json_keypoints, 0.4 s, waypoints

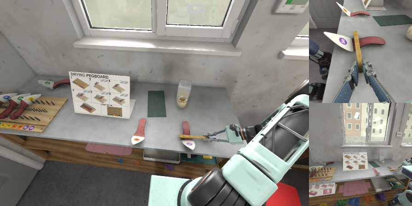R 385 -145 31, 12 77 -63, 97 5 25, 13. Base. Head 6 49. Camera -2 143 763, 66 7 -75, 10 -99 0
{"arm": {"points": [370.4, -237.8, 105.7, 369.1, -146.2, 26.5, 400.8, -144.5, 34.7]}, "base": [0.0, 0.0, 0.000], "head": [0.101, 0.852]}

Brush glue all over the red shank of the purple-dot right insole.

{"arm": {"points": [371.2, -275.1, 106.9, 371.6, -184.2, 27.3, 399.9, -182.6, 34.6]}, "base": [0.0, -0.1, 0.000], "head": [0.098, 0.850]}
